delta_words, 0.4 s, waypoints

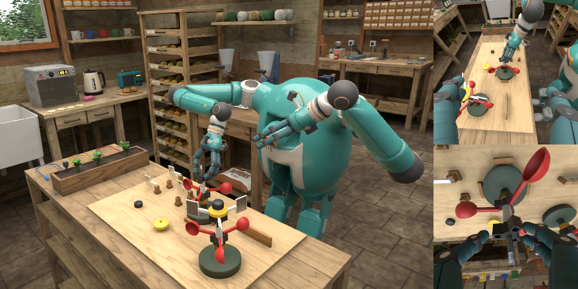R -71 527 1079, -34 86 -37, 71 -3 -71, 53, tips 0 -36 145, 12 34 147, -12 34 147. L 157 332 899, -61 62 49, 69 11 71, 126, tips 0 75 145, 12 -74 147, -12 -74 147. Base. Camera 715, -1 36 93, 100 3 0

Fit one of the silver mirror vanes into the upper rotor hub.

R right 15 up 30 away 53 tipaway 4 ccw 8 tipleft 1 open 1t500500500i500500500m500500500 L right 0 tipaway 0 B500500500
